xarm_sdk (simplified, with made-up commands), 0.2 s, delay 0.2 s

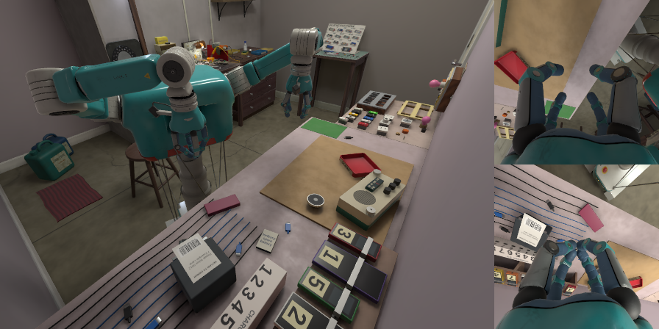R 479 -75 264, 0 0 -100, 0 100 0, 5, tips 0 -9 123, 9 0 123, 0 9 123, -9 0 123. L 414 309 264, 0 0 -100, 0 -100 0, 54, tips 0 34 123, 33 0 123, 0 -33 123, -33 0 123. Base. Camera 988 -182 598, -71 37 -60, 47 88 -2
right.set_servo_cartesian([479.4, -75.1, 263.7, 180.0, -0.1, -179.9])
right.set_gripper_position(35)
right.move_thumb(0.0, -9.5, 123.0)
right.move_index(9.0, 0.0, 122.7)
right.move_middle(0.0, 9.2, 122.8)
right.move_ring(-9.0, 0.0, 122.8)
left.set_servo_cartesian([413.7, 309.5, 263.9, -180.0, 0.2, 0.0])
left.set_gripper_position(363)
left.move_thumb(0.0, 33.7, 123.1)
left.move_index(33.5, 0.0, 123.3)
left.move_middle(0.0, -33.5, 123.3)
left.move_ring(-33.5, 0.0, 123.3)
base.move(0.0, 0.0, 0.0)

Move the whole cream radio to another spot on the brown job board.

right.set_servo_cartesian([478.3, -74.6, 264.4, 180.0, -0.1, -179.9])
right.set_gripper_position(30)
right.move_thumb(0.0, -9.3, 123.1)
right.move_index(9.1, 0.0, 122.6)
right.move_middle(0.0, 9.2, 122.7)
right.move_ring(-9.1, 0.0, 122.6)
left.set_servo_cartesian([412.8, 309.8, 264.2, -180.0, 0.1, 0.0])
left.set_gripper_position(368)
left.move_thumb(0.0, 33.8, 123.3)
left.move_index(33.3, 0.0, 123.4)
left.move_middle(0.0, -33.3, 123.4)
left.move_ring(-33.3, 0.0, 123.4)
base.move(-10.6, 10.5, -12.4)
